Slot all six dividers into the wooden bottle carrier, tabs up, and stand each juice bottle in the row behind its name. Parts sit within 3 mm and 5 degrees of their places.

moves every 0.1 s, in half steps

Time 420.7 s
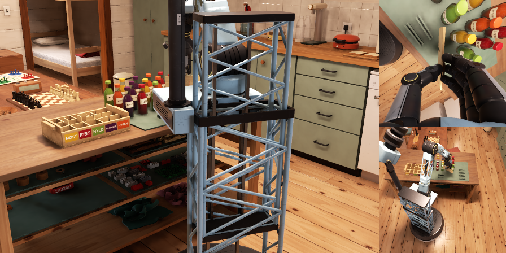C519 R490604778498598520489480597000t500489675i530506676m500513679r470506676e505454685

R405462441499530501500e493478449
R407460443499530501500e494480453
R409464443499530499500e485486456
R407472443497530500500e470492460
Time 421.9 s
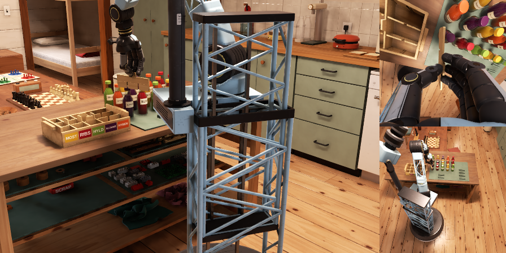C519 R431599742510598517550480584000t500489675i530506676m500512679r470506676e482454664

R412554446500526500500
R416558447499526501500
R416558450499526501500
R419556450499526501500
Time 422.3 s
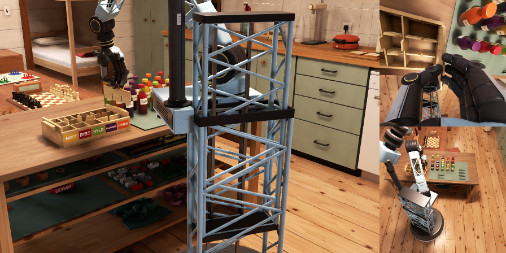C519 R414611731514598514565480573000t500489675i530506676m500512679r470506676e466461663

R425552453501524501500
R440540463501518501500
R462528475500512500500
R482512490499506501500
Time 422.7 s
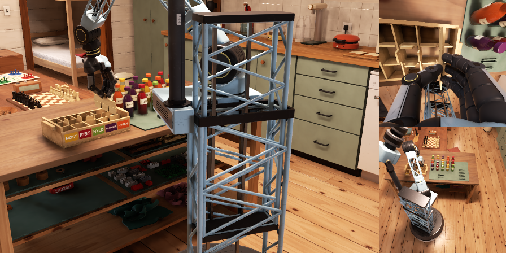C519 R403618724516598513573480565000t500489675i530506676m500512679r470506676e455469660

hold
hold
hold
R500512500
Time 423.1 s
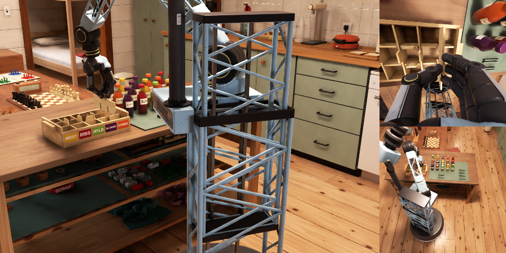C519 R403619724515598512574480565000t500489675i530506676m500512679r470506676e454469661

R497524500
R497532500
R497532500
R500534500
